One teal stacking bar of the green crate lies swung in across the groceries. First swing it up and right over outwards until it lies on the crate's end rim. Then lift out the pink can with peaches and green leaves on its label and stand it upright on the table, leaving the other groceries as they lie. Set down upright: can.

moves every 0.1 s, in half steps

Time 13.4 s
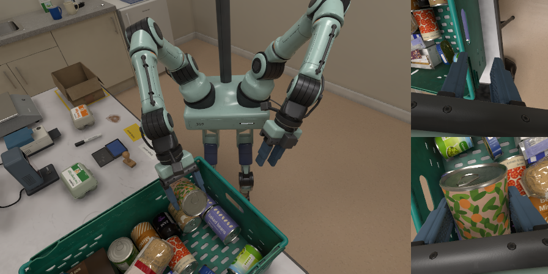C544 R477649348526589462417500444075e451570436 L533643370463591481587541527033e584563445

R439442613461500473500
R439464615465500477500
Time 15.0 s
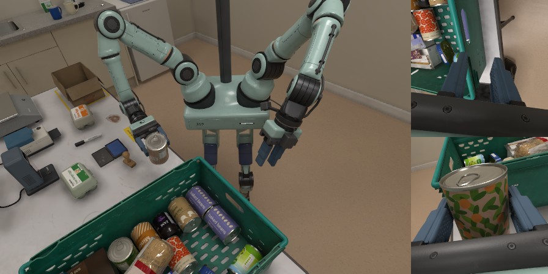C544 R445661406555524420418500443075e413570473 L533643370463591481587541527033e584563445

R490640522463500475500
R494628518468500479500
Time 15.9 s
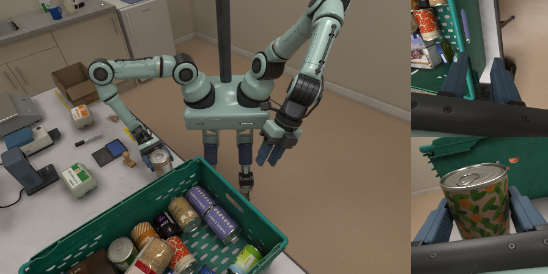C544 R444683409557500418418500443075e390612470 L533643370463591481587541527033e584563445

R500516500
R500532500
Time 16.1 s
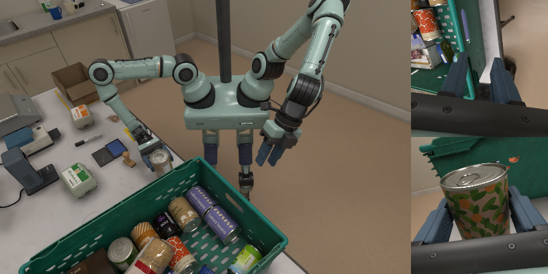C544 R444684409557500418418500443075e390612470 L533643370463591481587541527033e584563445

R500548500
R500554500
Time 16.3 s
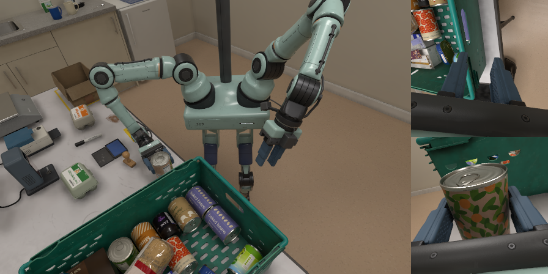C544 R444688409557500418418500443075e390616470 L533643370463591481587541527033e584563445

R500550500
R502540502
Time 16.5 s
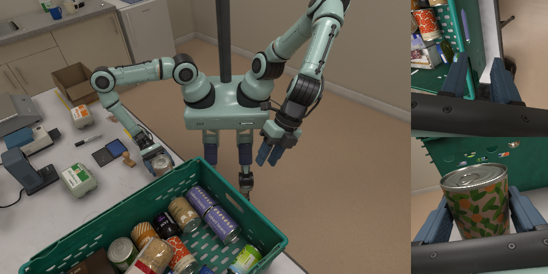C544 R443692409557500418418500443075e389620469 L533643370463591481587541527033e584563445

R502526502
hold
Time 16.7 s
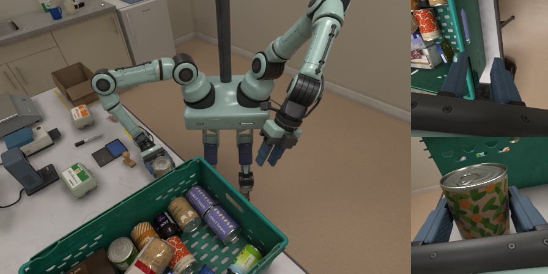C544 R444694409557500418418500443075e389623469 L533643370463591481587541527033e584563445

R500506500
hold
hold
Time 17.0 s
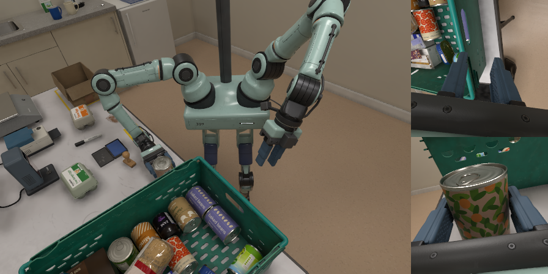C544 R444694409557500418418500443075e389623469 L533643370463591481587541527033e584563445

R500508500502500500520
hold
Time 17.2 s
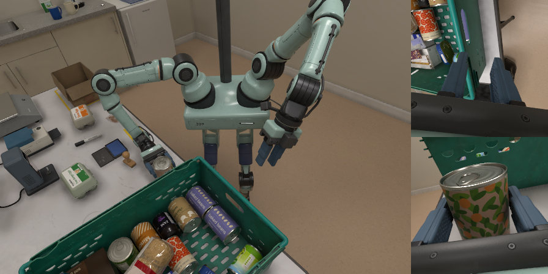C544 R444694409557500418418500443091e389623469 L533644370463591481587541527033e584563445

hold
hold
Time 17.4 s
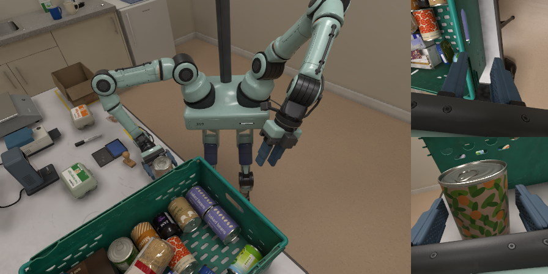C544 R444695409557500418418500443094e389623469 L533643370463591481587541527033e584563445

R498496504
R488482518
